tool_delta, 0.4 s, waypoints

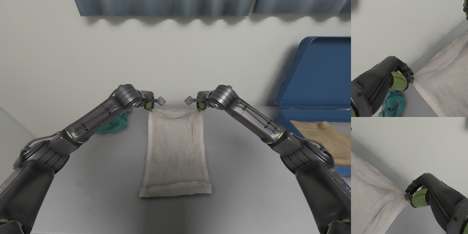R 121 394 496, -1 97 25, -10 -25 96, 1, tips 16 42 123, 20 59 126, 4 58 125, -13 52 122, -28 54 109. L -123 394 495, -1 97 24, -14 24 -96, 0, tips 16 -44 122, 21 -58 126, 4 -56 125, -12 -52 122, -27 -54 109. Base. Head 0 42. Camera 1343, 0 67 74, 100 0 0

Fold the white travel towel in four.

R498522427485499500499t502523489i499482493m500493497r500500500l500500500 L496477428515498500501t502480490i499515494m501506497r500500500l500499500 B500500500
